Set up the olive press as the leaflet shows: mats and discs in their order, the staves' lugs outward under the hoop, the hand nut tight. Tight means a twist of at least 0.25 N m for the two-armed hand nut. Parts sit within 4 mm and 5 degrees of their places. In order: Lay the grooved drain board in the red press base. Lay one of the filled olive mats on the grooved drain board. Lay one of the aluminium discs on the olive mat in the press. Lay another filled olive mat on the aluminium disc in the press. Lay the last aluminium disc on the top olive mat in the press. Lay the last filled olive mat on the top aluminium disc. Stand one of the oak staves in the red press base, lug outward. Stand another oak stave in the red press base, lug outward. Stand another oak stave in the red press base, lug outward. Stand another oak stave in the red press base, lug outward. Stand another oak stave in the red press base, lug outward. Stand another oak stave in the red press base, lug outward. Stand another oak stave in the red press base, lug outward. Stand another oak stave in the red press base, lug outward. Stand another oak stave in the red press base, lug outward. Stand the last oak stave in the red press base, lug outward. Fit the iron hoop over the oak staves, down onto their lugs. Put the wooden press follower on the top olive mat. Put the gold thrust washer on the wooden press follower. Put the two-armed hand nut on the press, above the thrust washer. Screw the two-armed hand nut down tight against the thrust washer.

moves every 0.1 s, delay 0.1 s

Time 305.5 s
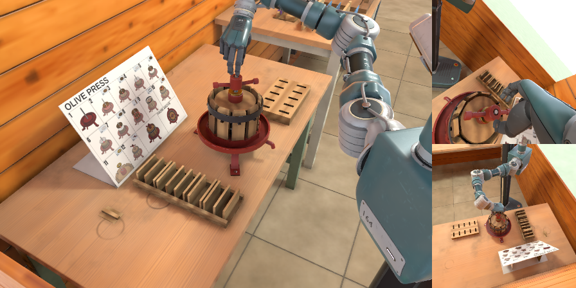C542 R514633481494600500465498406048t515515624i524578625m506579626r490540566l479539560e589604466

R500500498
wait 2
Ri500501500
Rt516508501i500512500m500504501r500500501
Rt540527494i501533495m500518502r499500517l500499506
Rt552549478i502551483m500552494r496527548l497508530
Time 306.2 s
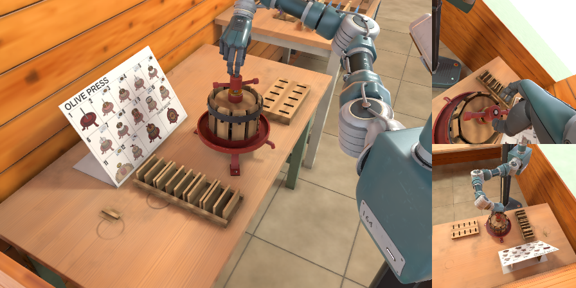C542 R513633481494600500465498406050t542529623i525599624m506590628r490539575l479538563e589604466

Rt538565461i502548476m499559485r491578547l487542544
Rt502567454i501529481m498548480r493598517l479574526
Rt486546467r496576488l483575497
Rt488519487i500506495m499510491l493541487
Rt498499502i496492508m500499501l500515489
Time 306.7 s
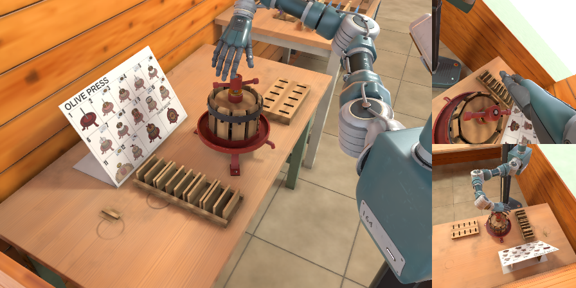C542 R513633481494600500465498406025t559603574i526639602m504648608r483638604l459617591e589604466

Rt498485511i491466523m499464517r501482511l501496503
Rt488472513i491431527m500413506r504430513l506461514
Rt475460508i496419514m502405470r507405480l515427496
Rt468456496i499445503m503434452r506424455l516429468
Rt475469492i500475497m502477463r504467452l507458459
